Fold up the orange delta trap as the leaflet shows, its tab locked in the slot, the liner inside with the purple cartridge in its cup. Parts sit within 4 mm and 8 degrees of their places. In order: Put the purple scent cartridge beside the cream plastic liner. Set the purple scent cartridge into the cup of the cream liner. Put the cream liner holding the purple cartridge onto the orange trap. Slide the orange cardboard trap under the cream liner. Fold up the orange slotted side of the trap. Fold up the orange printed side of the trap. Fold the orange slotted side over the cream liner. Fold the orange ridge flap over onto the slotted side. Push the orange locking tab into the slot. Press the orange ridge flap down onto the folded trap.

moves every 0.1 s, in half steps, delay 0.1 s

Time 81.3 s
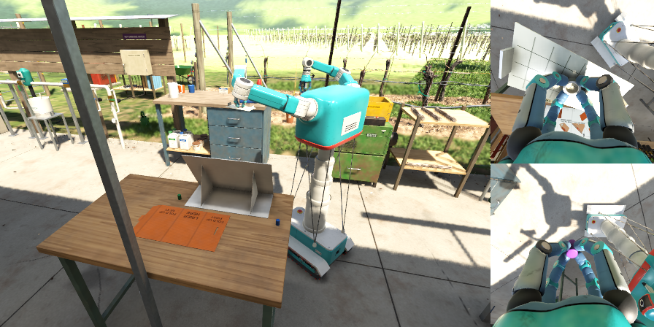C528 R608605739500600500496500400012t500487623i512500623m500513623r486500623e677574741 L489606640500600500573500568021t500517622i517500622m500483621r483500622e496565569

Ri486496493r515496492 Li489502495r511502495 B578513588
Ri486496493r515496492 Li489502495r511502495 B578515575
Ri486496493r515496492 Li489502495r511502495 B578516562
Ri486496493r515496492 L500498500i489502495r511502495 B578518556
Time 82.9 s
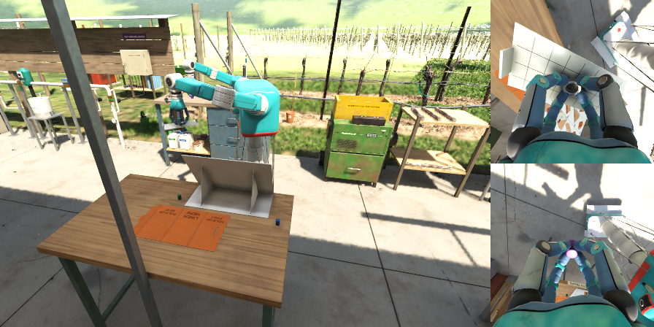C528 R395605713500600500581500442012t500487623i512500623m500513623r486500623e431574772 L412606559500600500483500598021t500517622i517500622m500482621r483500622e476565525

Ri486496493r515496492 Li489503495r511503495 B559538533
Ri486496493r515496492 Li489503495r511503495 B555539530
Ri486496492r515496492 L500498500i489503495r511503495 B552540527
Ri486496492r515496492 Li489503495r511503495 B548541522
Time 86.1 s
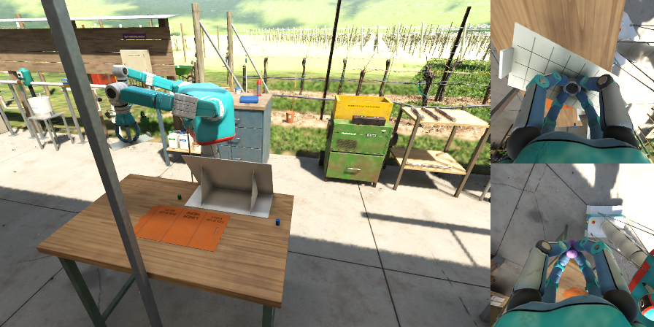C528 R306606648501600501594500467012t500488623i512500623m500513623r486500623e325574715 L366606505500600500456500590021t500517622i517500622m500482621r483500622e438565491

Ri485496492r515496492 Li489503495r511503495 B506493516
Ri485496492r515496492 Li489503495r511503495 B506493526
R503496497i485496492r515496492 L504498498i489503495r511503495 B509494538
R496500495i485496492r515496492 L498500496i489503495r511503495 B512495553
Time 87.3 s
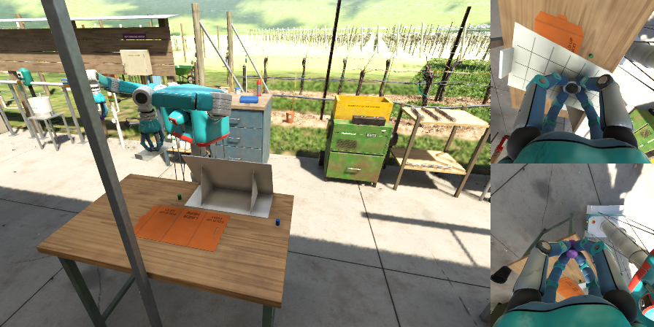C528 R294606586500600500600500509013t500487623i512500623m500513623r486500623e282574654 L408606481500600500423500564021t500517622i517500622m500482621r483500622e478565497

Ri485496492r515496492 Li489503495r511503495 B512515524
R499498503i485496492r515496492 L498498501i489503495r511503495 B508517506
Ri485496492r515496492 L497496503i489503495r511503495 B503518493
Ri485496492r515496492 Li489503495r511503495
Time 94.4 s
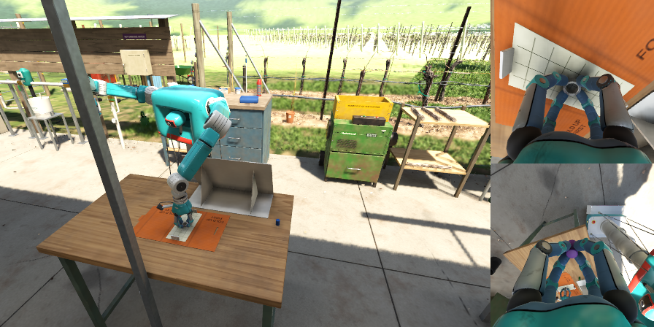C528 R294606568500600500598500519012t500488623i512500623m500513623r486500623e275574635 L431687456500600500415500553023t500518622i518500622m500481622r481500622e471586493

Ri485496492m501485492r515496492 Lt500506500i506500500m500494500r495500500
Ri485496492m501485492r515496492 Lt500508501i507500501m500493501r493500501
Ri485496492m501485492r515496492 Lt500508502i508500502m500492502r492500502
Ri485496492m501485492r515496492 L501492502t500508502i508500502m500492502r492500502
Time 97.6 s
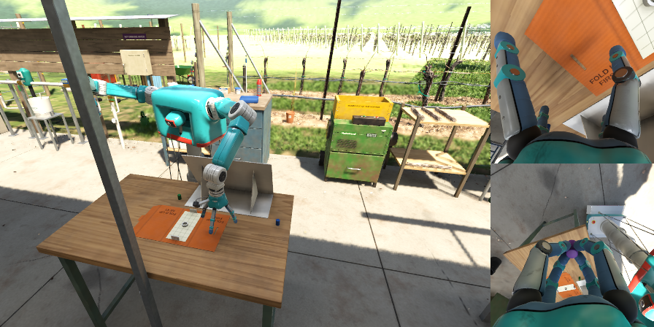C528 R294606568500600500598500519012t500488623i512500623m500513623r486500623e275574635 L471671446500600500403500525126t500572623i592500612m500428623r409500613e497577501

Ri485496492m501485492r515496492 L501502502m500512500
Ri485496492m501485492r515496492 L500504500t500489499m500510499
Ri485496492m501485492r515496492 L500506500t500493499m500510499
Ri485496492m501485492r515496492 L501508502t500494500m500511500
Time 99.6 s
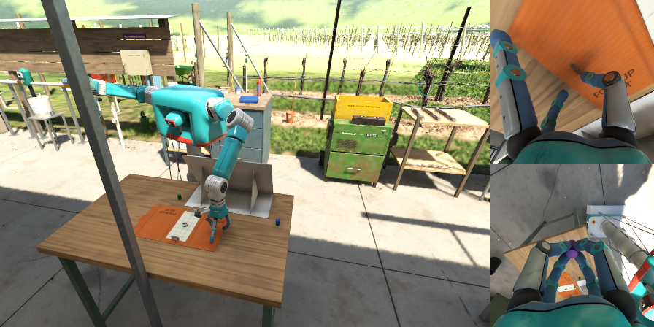C528 R294606568500600500598500519012t500488623i512500623m500513623r486500623e275574635 L471684446499600500403499524029t500524622i594500610m500483622r404500609e494585498

Ri485496492m501484492r515496492 L501506502t500498501i501500499m500497501r498500498
Ri485496492m501484492r515496492 L503506501t500498500m500502500r498500498
Ri485496492m501484492r515496492 L502504499t500502502i503500497m500493503r496500497
Ri485496492m501484491r515496492 L500504500i503500497
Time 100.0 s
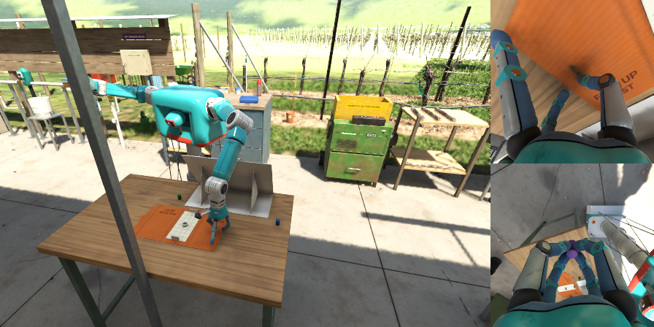C528 R294606568500600500598500519012t500488623i512500623m500513623r486500623e275574635 L471685446500600500403499524023t500519623i594500611m500484622r407500611e494586498

Ri485496492m501484491r515496492 L501504502
Ri485496492m501484491r515496492 L501504502i502500498
Ri485496492m501484491r515496492 L501504502
Ri485496492m501484491r515496492 L501504502e491498499
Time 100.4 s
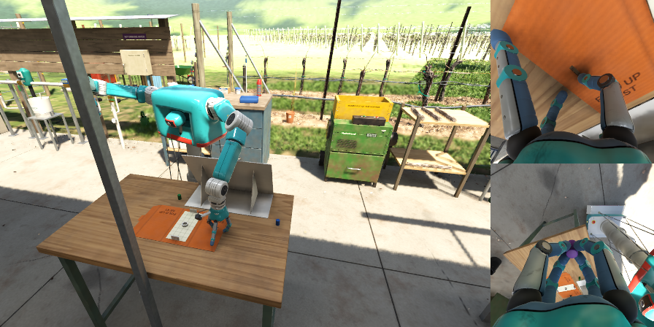C528 R294606568500600500598500519012t500488623i512500623m500513623r486500623e275574635 L471687446499600500403499524028t500521623i594500611m500480623r404500608e493587498

Ri485496492m501484491r515496492 Le493496499
Ri485496492m501484491r515496492 L500500500i502500498
Ri485496492m501484491r515496492
Ri485496492m501484491r515496492
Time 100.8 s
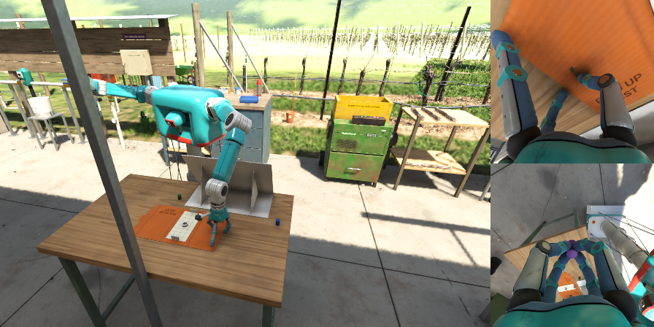C528 R294606568500600500598500519012t500488623i512500623m500513623r486500623e275574635 L471688446499600500403499524028t500520623i593500611m500479623r403500608e492587498

Ri485496492m501484491r515496492 Lt500501500i502500498
Ri485496492m501484491r515496492
Ri485496492m501484491r515496492 Li502500498
Ri485496492m501484491r515496492 Li505500496
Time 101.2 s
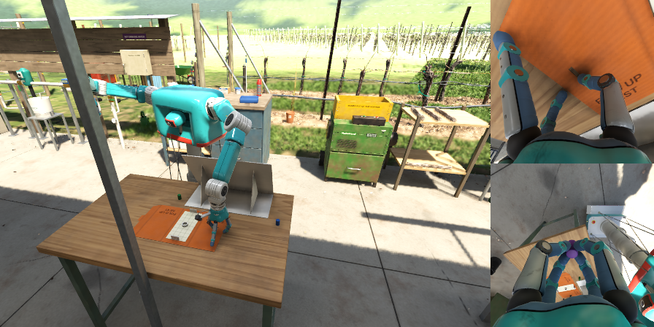C528 R294606568500600500598500519012t500488623i512500623m500513623r486500623e275574635 L471688446499600500403499524028t500520623i592500612m500479623r403500608e492587498

Ri485496492m501484491r515496492
Ri485496492m501484491r515497492
Ri485497492m501484491r515497492 L501500502t500501501
Ri485497492m501484491r515497492 Lt500500501m500502500
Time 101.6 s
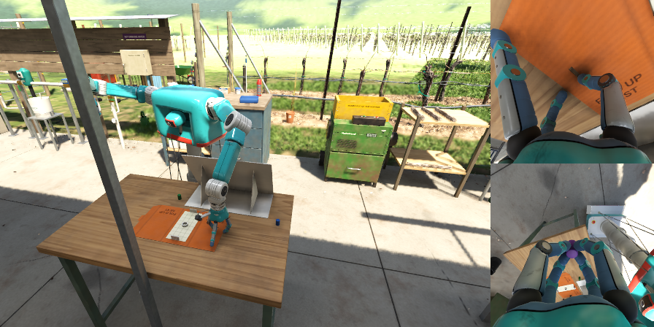C528 R294606568500600500598500519012t500488623i512500623m500513623r486500623e275574635 L471688446499600500403499524028t500520623i595500610m500479623r403500608e492587498

Ri485497492m501484491r515497492 Lt500496501m500505500
Ri485497492m501484491r515497492 Lt500496500
Ri485497492m501484491r515497492 Lt500495500m500505500
Ri485497492m501484491r515497492 Lt500498499m500503499r501500501
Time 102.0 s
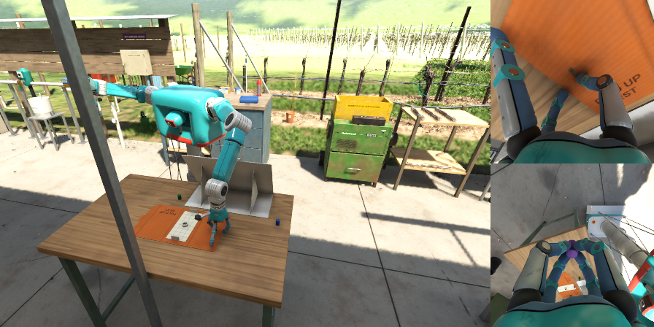C528 R294606568500600500598500519012t500488623i512500623m500513623r486500623e275574635 L471688446499600500403499524022t500517623i596500609m500482623r403500608e492587498

Ri485497492m501484491r515497492 Lt500493496i499500501m500511495r503500502
Ri485497492m501484491r515497493 L500500500t500487493i497500503m500520489r505500504
Ri485497492m501484491r515497493 Lt500484491i494500505m500523486r505500504
Ri485497492m501484491r515497492 Li493500505r505500504
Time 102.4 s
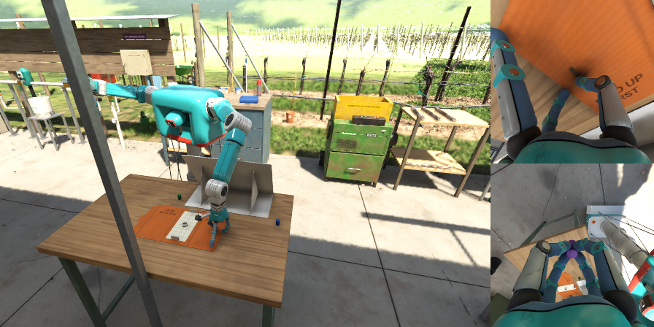C528 R294606568500600500598500519012t500488623i512500623m500513623r486500623e275574635 L471688446500600500403499524016t500515622i595500610m500485623r406500610e492588497

Ri485497492m501484491r515497492 Li494500504r505500504
Ri485497492m501484491r515497492 Li495500504r505500504
Ri485497492m501484491r515497492 Li494500504r506500504
Ri485497492m501484491r515497492
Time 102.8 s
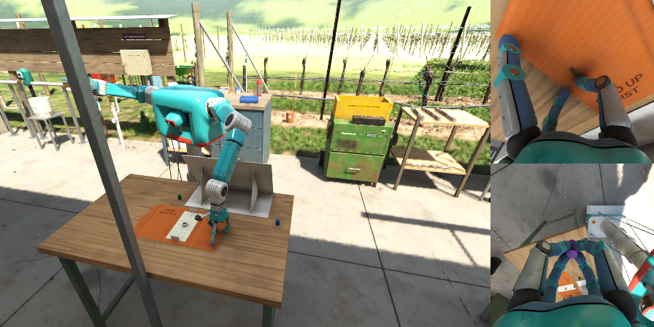C528 R294606568500600500598500519012t500488623i512500623m500513623r486500623e275574635 L471688446500600500403499524016t500515622i588500615m500485623r411500615e492588497

Ri485497492m501484491r515497492 Lr506500504
Ri485497492m501484491r515497492 Li496500502r506500503
Ri485497492m501484491r515497492
Ri485497492m501484491r515497492 Li496500502r504500502
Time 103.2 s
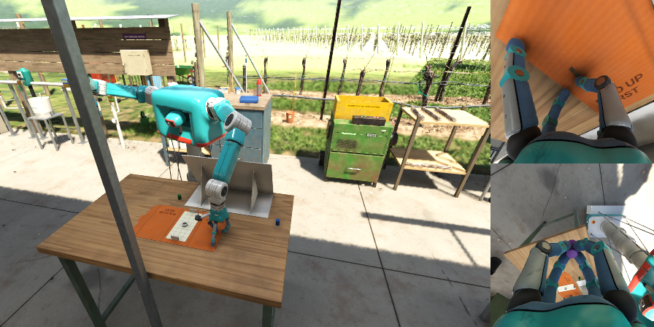C528 R294606568500600500598500519012t500488623i512500623m500513623r486500623e275574635 L471688446500600500403499524016t500515622i582500619m500485623r418500619e492588497

Ri485497492m501484491r515497492 Li496500502r505500502
Ri485497492m501484491r515497492
Ri485497492m501484491r515497492
Ri485497492m501484491r515497492 L494500501i498500501
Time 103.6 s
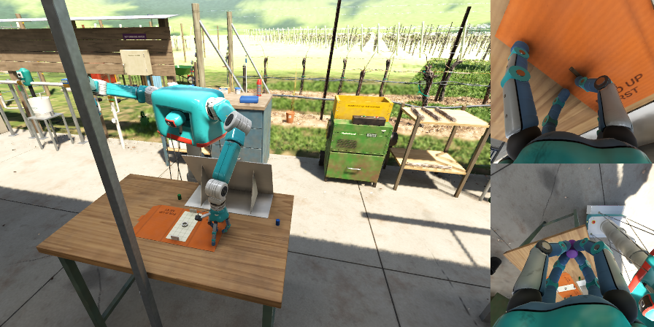C528 R294606568500600500598500519012t500488623i512500623m500513623r486500623e275574635 L471688446500600500403499524016t500515622i578500621m500485623r423500621e492588497

Ri485497492m501484491r515497492 L482496503500502500500
Ri485497492m501484491r515497492 L461496506
Ri485497492m501484491r515497492 L444496507500504500500
Ri485497492m501484491r515497492 L432496509
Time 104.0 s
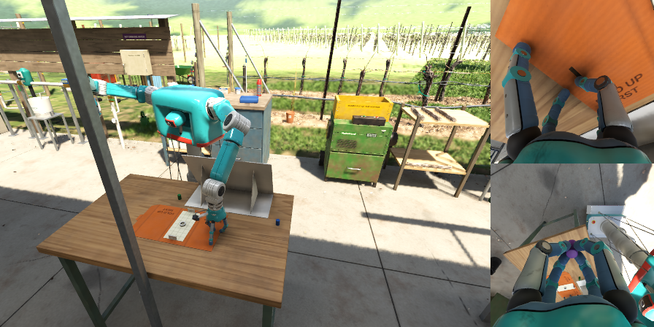C528 R294606568500600500598500519012t500488623i512500623m500513623r486500623e275574635 L467688446500600500403499525016t500515622i577500622m500485623r425500622e490587497

Ri485497492m501484491r515497492 L428498509498504501500
Ri485497492m501484491r515497492 L426498510498504501500
Ri485497492m501484491r515497492 L426498510500504500500
Ri485497492m501484491r515497492 L425498513500506500500
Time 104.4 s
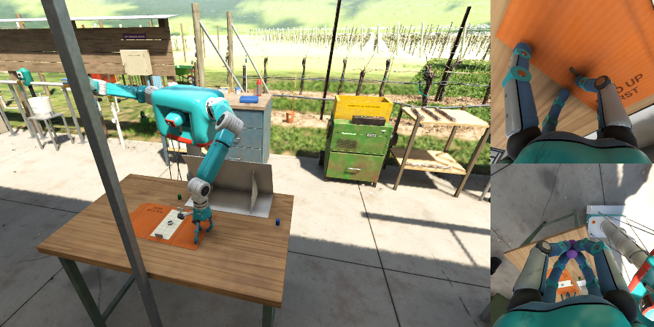C528 R294606568500600500598500519012t500488623i512500623m500513623r486500623e275574635 L451688448500600500404500528016t500515622i577500622m500485623r425500622e482587495

Ri485497492m501484491r515497492 L428498514500510500500
R513508490i485497492m501484491r515497492e503494492 L426498516500512500500
R526526474500502500500i485497492m501484491r515497492e506494478 L425498517500512500500e448502496
R540542457500504500500i485497492m501484491r515497492e508508457 L426498516500512500500e447502499
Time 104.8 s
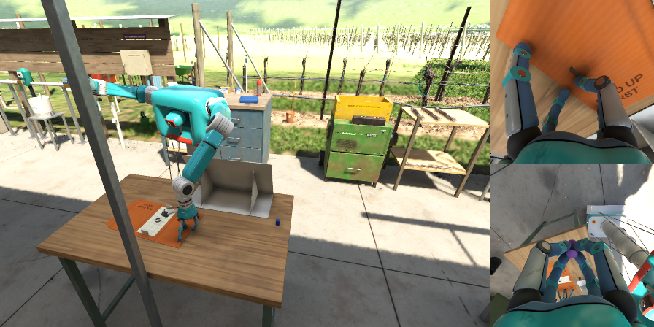C528 R295607567500600501598500519012t500488623i512500623m500513623r486500623e275574634 L435688451500600500406500534016t500514622i577500622m500485623r425500622e472588493

R552556443500506500500i485497492m501484491r515497492e511522439 L426498516500512500500e452504499
R557562439500506500500i485497492m501484491r515497492 L429498517500512500500e451508502
R558562438498506501500i485497492m501484491r515497492 L429498517501512502500
R558562438498506501500i485497492m501484491r515497492 L427498523501514502500
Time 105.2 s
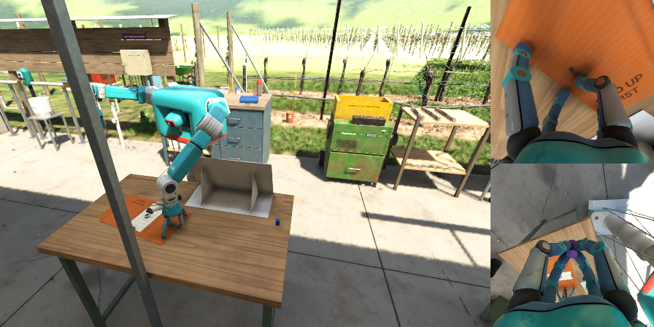C528 R305618556500600501599500516012t500488623i512500623m500513623r486500623e278577622 L419688455500600500409500542016t500514622i577500622m500485623r425500622e461589493

R557562439499506498500i485497492m501484491r515497492 L429498528500514500500
R558562438499506498500i485497492m501484491r515497492 L432498534500514500500
R557562439498506501500i485497492m501484491r515497492 L436498538500516500500
R558562438498506501500i485497492m501484491r515497492 L437498540500516500500
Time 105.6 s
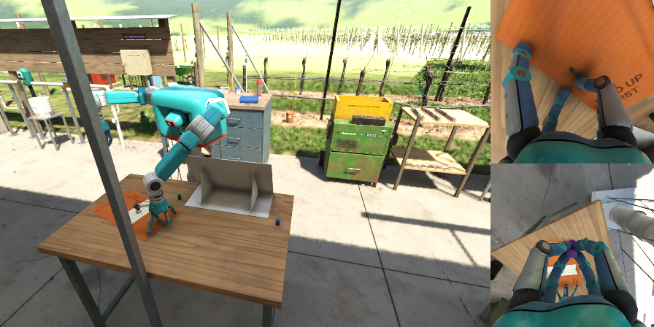C528 R317632542500600501599500511012t500488623i512500623m500513623r486500623e284585607 L404688460500600500414500551016t500514622i577500622m500485623r425500622e451591494

R557562439500506500500i485497492m501484491r515497492 L437498542500516500500
R557562439500506500500i485497492m501484491r515497492 L437498542498516501500
R558562438498504501500i485497492m501484491r515497492 L436498543501516502500
R557562439498504501500i485497492m501484491r515497492 L437500542501516502500
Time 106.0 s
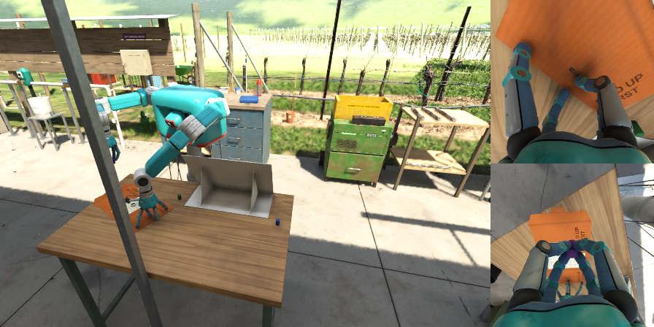C528 R330647529500600501600500507012t500488623i512500623m500513623r486500623e295593593 L390688469500600500421500562016t500514622i577500622m500485623r425500622e442591497

R553566440498506501500i485497492m501484491r515497492 L441500540500514500500
R542562450498506501500i485497492m501484490r515497491 L452500536500512500500e456504519
R533558460i485497492m501484490r515497491 L465500526500510500500e467506514
R523554468497504499500i485497492m501484491r515497492 L480500515
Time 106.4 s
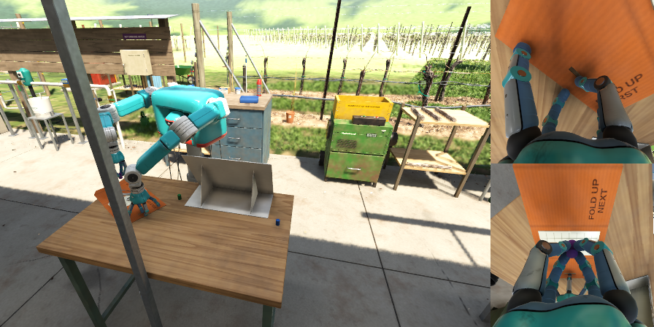C528 R341661516500600501600500503012t500488623i512500623m500513623r486500623e311601582 L377688477500600500428500570016t500514622i577500622m500485623r425500622e432593500

R521554472499504498500i485497492m501484491r515497492 L494502507
R513548475500504500500i485497492m501484491r515497492
R511544480i485497492m501484491r515497492
R506526489498502501500i485497492m501484491r515497492
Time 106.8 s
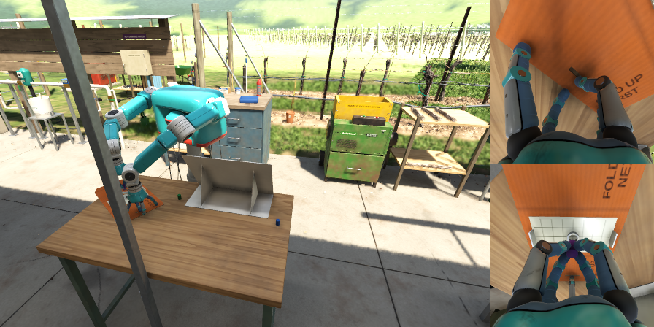C528 R345673510500600501600500500012t500488623i512500623m500513623r486500623e322607577 L375688479500600500430500571016t500514622i577500622m500485623r425500622e430593502

R502510495i485497492m501484491r515497492
Ri485497492m501484491r515497492
Ri485497492m501484491r515497492
R501496502i485497492m501484491r515497492
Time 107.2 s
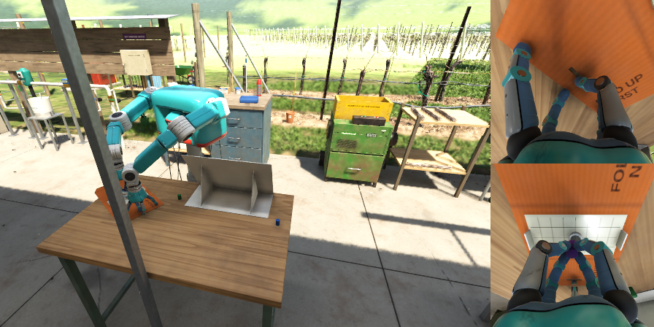C528 R346677508500600500600500499012t500488623i512500623m500513623r486500623e326609576 L375688479500600500430500571016t500514622i577500622m500485623r425500622e430593502

R503498501i485497492m501484491r515497492
R505504502i485497492m501484491r515497492
R505508502i485497492m501484491r515497492
R505508502i485497492m501484491r515497492
R505506502i485497492m501484491r515497492
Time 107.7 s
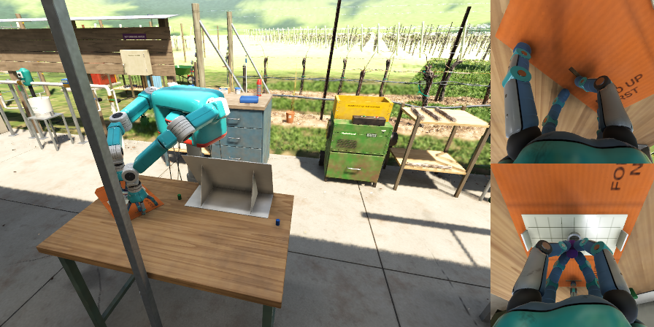C528 R347679508500600500600500499012t500488623i512500623m500513623r486500623e327610577 L375688479500600500430500571016t500514622i577500622m500485623r425500622e430593502

R506508504i485497492m501484491r515497492
R506508504i485497492m501484491r515497492
R503508503i485497492m501484491r515497492
R501508502i485497492m501484491r515497492
